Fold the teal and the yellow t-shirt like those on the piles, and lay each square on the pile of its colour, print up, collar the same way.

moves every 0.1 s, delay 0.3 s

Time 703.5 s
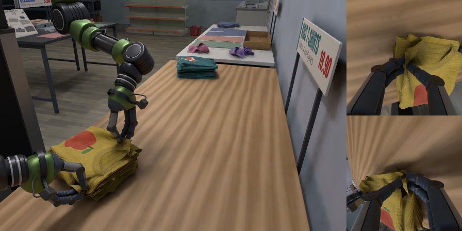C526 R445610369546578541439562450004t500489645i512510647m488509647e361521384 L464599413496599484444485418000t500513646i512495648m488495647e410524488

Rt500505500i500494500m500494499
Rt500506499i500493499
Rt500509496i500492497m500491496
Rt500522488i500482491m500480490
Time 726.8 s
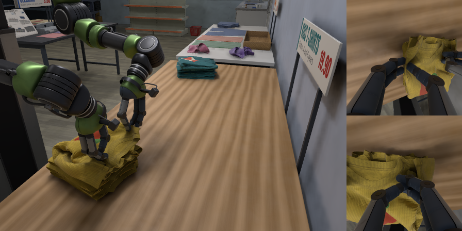C526 R453601392506600502462504407000t500505637i512494639m488494640e363523398 L470594422492597477445476420000t500513646i512495648m488495647e411525491

Rt500476507i500524507m500525507 L498501499
R500499501
L498500499
R499500501t500499500m500502500 L498500499501500500500
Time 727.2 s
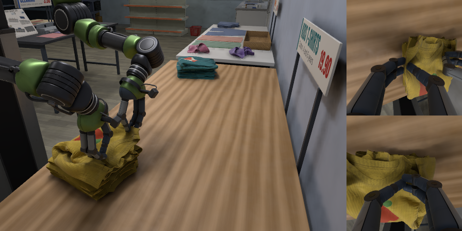C526 R453600392505600501462503407015t500482644i512515645m488514646e363523398 L469595421492597477445476420000t500513646i512495648m488495647e411525491

R499501500t500501500i500500499m500500499
R499502500t500501500i500499500m500499500 L499501499
R499502500i500499500
R499503500i500500501 L499501499
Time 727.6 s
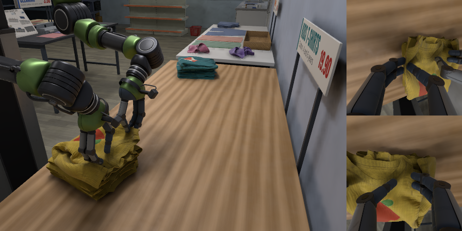C526 R453600393505600501462503407029t500476645i512522647m488523647e363523398 L469595421492597477445477420000t500513646i512495648m488495647e411525491

R499504500
R499504500 L498501500
R499504500i500500499 L498501500
R499504500
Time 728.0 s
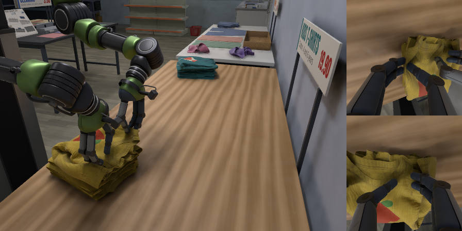C526 R453601392505600501462503407028t500477645i512522647m488522647e364523398 L469596420492597478445477420000t500513646i512495648m488495647e411525491

R499505500 L498500499
L498500499500500499500
hold
Rm500501500
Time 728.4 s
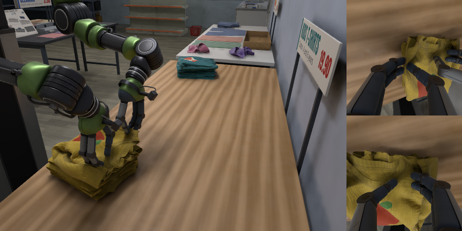C526 R453602392505600501462503407028t500477645i512522646m488522647e364522398 L469596420492597478445477420000t500513646i512495648m488495647e411525491

L500499500500500500500
hold
R499500501m500502500
Rt500504500i500496500m500496500 L499500500
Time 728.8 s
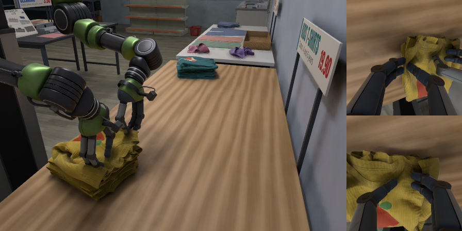C526 R453603392505600501462503407027t500477645i512522646m488521647e365522398 L468596420493597478445478420000t500513646i512495648m488495647e411525491

R498500500 L498500500
Rt500504500m500496500 L497500499
Rt500504500i500496500m500495500 L497501498
R499501500t500504500i500496500m500495500 L497501498
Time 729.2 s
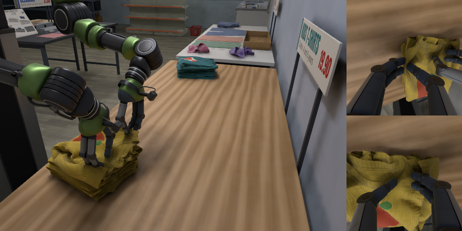C526 R453603392505600501462503407024t500479645i512520646m488520646e364522398 L469596420492597478445478420000t500513646i512495648m488495647e411525490

R499501500t500504500i500496500m500495500 L497501498
R499501499t500505500i500496500m500495500 L498500498
Ri500496500m500495500 L497500497
Rt500505500i500496500m500495500 L498500497
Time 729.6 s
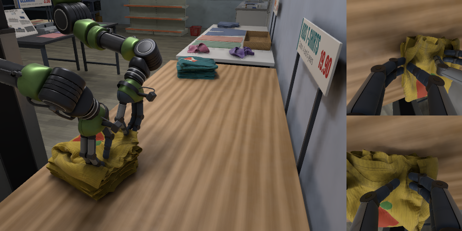C526 R453603392505600501462503407015t500483645i512516646m488515647e364522398 L468597419492597478445478420000t500513646i512495648m488495647e411525490

R499501500t500505500i500496500m500495500 L497501497
R499501500t500505500i500496500m500495500
Rt500505500i500495500m500494500
Rt500505500i500495500m500494500
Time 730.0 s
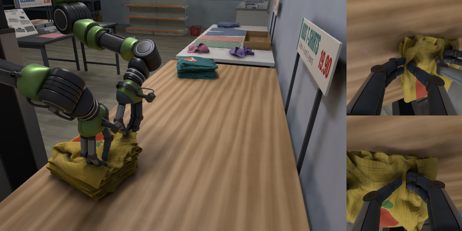C526 R453603392505600501462503407006t500488645i512512646m488511647e364522398 L467597418492597478445478420000t500513646i512495648m488495647e411525490

Rt500506500i500495500m500494500
Rt500506499i500494500m500499499
Rt500502499i500493500
Rt500504498i500494498m500496498
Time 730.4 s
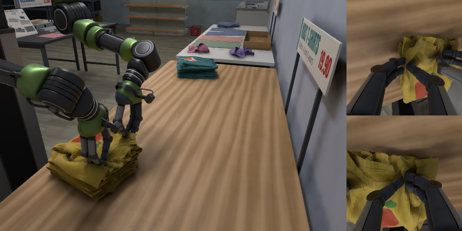C526 R453603392505600501462503407000t500492646i512508647m488508648e365522398 L467597418492597478445478420000t500513646i512495648m488495647e411525490

Rt500516492i500488494m500486495
Rt500528483i500480488m500477489
Rt500535475i500473483m500471484
Rt500533476
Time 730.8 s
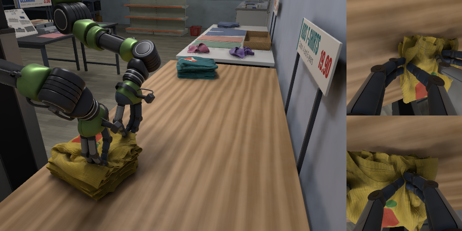C526 R453603392505600501462503407000t500492647i512506648m488508647e365522398 L467597418492597478445478420000t500513646i512495648m488495647e411525490

Rt500532477i500476485
Rt500531478
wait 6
R499499501
R500497502 L499498500
R500493502
R501490503 L499497500
R500488503 L499497501
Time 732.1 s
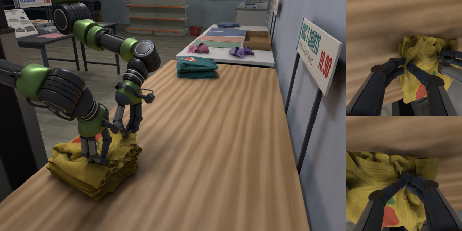C526 R453603392505600501462503407000t500496645i512503646m488507647e364522398 L467597418492597478445478420000t500513646i512495648m488495647e411525490

R500487503 L499496501
R499487502
R499487502 L499497500
R498487501501501499500 L499497500
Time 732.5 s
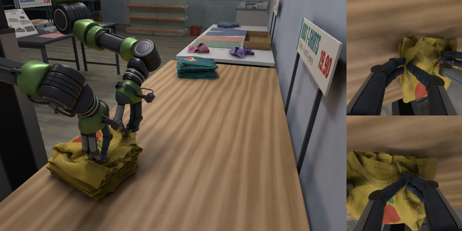C526 R454600392505600501462503407000t500496645i512503646m488507647e364523398 L467596418492597478445478420000t500513646i512495648m488495647e411525490

R497487501501502498500 L499497500
R496487500 L499497500
R495488500501502498500 L499497500
R495489500501502498500 L499497500
